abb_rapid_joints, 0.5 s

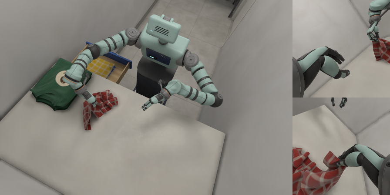R joints 99 53 -47 54 138 -102 -13, 674 -194 1002, 1 3 -100, 33 94 3, 0, tips 12 38 105, 18 43 106, 4 43 106. L joints 81 69 -40 128 59 -69 91, 571 91 1053, 49 -40 -77, -77 21 -60, 30, tips 13 -18 104, 18 -60 105, 3 -61 105. Torso joints 134. Base. Camera 937 171 1898, -44 -11 -89, -42 90 10
T_ROB_R: MoveAbsJ [99.0,52.5,-47.5,54.1,138.1,-102.4,-13.4], vmax, fine, tool0;
T_ROB_R: g_MoveTo 0.0;
T_ROB_R: Set_thumb [11.6,38.2,104.8];
T_ROB_R: Set_index [18.4,43.4,105.7];
T_ROB_R: Set_middle [3.9,43.3,105.9];
T_ROB_L: MoveAbsJ [81.4,69.3,-40.3,127.8,59.5,-68.8,90.7], vmax, fine, tool0;
T_ROB_L: g_MoveTo 29.9;
T_ROB_L: Set_thumb [12.6,-18.1,104.1];
T_ROB_L: Set_index [18.0,-60.3,105.1];
T_ROB_L: Set_middle [3.3,-60.7,105.1];
Set_torso [133.7];
Set_base [0.0,0.0,0.0];

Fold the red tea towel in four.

T_ROB_R: MoveAbsJ [102.1,50.0,-47.8,51.7,140.6,-106.7,-13.4], vmax, fine, tool0;
T_ROB_R: Set_thumb [19.0,78.5,79.8];
T_ROB_R: Set_index [14.7,17.2,90.4];
T_ROB_R: Set_middle [4.2,29.0,97.4];
T_ROB_L: MoveAbsJ [90.4,65.4,-45.9,126.3,63.0,-70.3,72.7], vmax, fine, tool0;
T_ROB_L: g_MoveTo 30.0;
T_ROB_L: Set_thumb [12.7,-17.9,104.1];
T_ROB_L: Set_index [18.0,-60.5,105.1];
T_ROB_L: Set_middle [3.3,-60.0,104.6];
Set_base [0.0,0.1,0.0];
